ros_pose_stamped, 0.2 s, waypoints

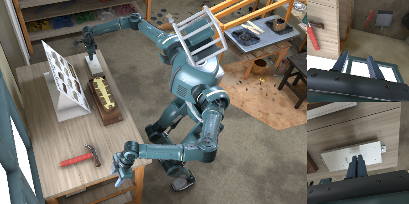R 441 -585 60, -1 0 -100, 0 -100 0, 3. L 591 352 201, 34 -1 -94, 2 100 0, 51. Base. Camera 762 949 1476, -30 -57 -77, -91 40 7
right_pose: {position: {x: 0.4410, y: -0.5851, z: 0.0604}, orientation: {x: -1.000, y: -0.001, z: 0.003, w: 0.002}}
right_gripper: {position: 0.0028}
left_pose: {position: {x: 0.5913, y: 0.3515, z: 0.2011}, orientation: {x: 0.009, y: 0.985, z: -0.003, w: 0.174}}
left_gripper: {position: 0.0505}
base: {forward: 0.0000, left: 0.0000, turn_left: 0.000}

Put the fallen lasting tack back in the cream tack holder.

right_pose: {position: {x: 0.4389, y: -0.5827, z: 0.0478}, orientation: {x: -1.000, y: -0.001, z: 0.003, w: 0.002}}
right_gripper: {position: 0.0051}
base: {forward: 0.0000, left: -0.0001, turn_left: 0.000}
